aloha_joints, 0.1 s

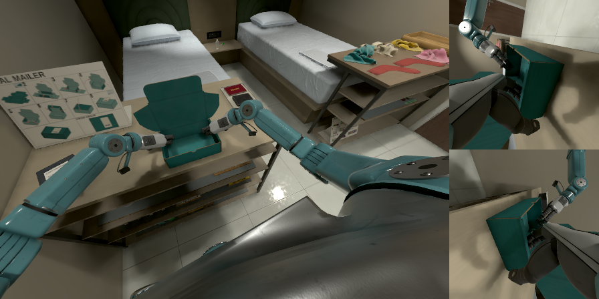R joints 34 32 -24 88 66 -56 -87, 586 -212 61, 62 -2 -78, 4 100 1, 57, tips 15 11 124, 21 83 125, 4 84 125. L joints 60 20 -65 71 72 -39 -75, 618 28 63, 62 -7 -78, 12 99 0, 57, tips 15 -11 124, 21 -83 126, 4 -83 125. Torso joints 316. Base. Head -27 53. Camera 131 -33 563, 53 -27 -80, -45 -89 0
[1.055, 0.350, -1.134, 1.235, 1.251, -0.676, -1.311, 0.59, 0.015, -0.011, 0.124, 0.021, -0.083, 0.126, 0.004, -0.083, 0.125, 0.589, 0.554, -0.426, 1.527, 1.152, -0.977, -1.524, 0.59, 0.015, 0.011, 0.124, 0.021, 0.083, 0.125, 0.004, 0.084, 0.125, 0.316, 0.000, 0.000, 0.000, -0.470, 0.930]

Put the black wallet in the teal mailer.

[1.077, 0.383, -1.128, 1.327, 1.211, -0.721, -1.220, 0.60, 0.015, -0.011, 0.124, 0.021, -0.083, 0.126, 0.004, -0.083, 0.125, 0.594, 0.584, -0.415, 1.612, 1.140, -1.020, -1.448, 0.59, 0.015, 0.011, 0.124, 0.021, 0.082, 0.125, 0.004, 0.083, 0.125, 0.316, 0.000, 0.000, 0.000, -0.470, 0.930]
